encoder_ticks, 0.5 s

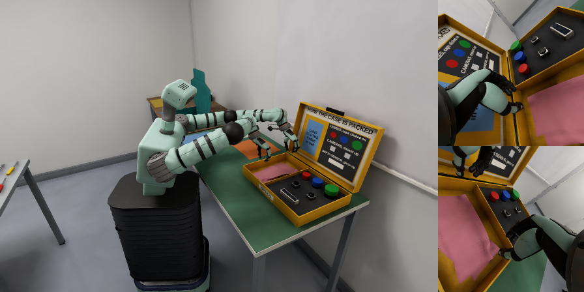R joints 127 20 -97 75 -132 116 -95, 559 42 940, 0 0 -100, 70 -72 0, 26, tips 13 20 105, 18 59 105, 4 58 106. L joints 97 41 -59 53 112 -75 5, 721 112 942, 1 0 -100, -69 72 -1, 25, tips 12 -20 104, 18 -58 106, 3 -59 105. Torso joints 152. Base. Camera 339 -989 1556, -1 89 -46, 100 -1 -4
3496,2271,946,2906,549,3373,971,26,13,20,105,18,59,105,4,58,106,3153,2513,1378,2650,3322,1196,2101,25,12,-20,104,18,-58,106,3,-59,105,152,0,0,2048

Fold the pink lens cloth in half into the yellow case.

3492,2271,945,2910,547,3370,976,14,13,27,105,18,55,105,4,52,106,3148,2515,1378,2656,3319,1200,2102,15,12,-25,104,18,-52,106,3,-54,105,152,0,0,2048
